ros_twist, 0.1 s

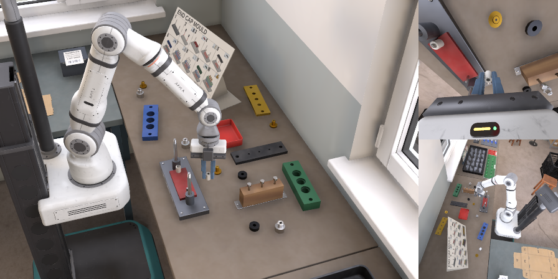R 420 -199 826, -7 -19 -98, 94 -34 -1, 16. Base. Camera 69 -1370 2015, 22 73 -65, 96 -29 0

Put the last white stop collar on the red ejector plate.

twist: {linear: {x: -0.145, y: -0.024, z: 0.011}, angular: {x: 0.00, y: -0.01, z: 0.72}}
gripper: {position: 0.001}
cmd_vel: {linear: {x: 0.000, y: 0.000}, angular: {z: 0.00}}
